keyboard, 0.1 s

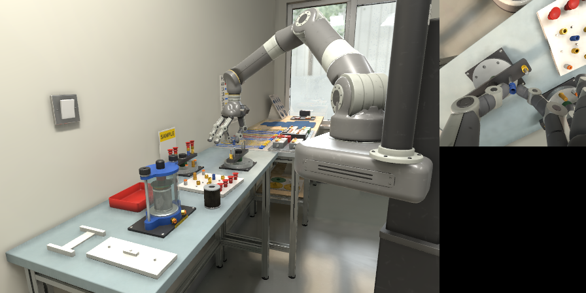R 60 255 1283, -2 100 -2, -85 -3 -52, 10, tips 0 -18 176, 30 112 167, 0 15 178, -30 111 167. Base. Camera 1257, -1 22 98, 100 3 0

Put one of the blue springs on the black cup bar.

> x10
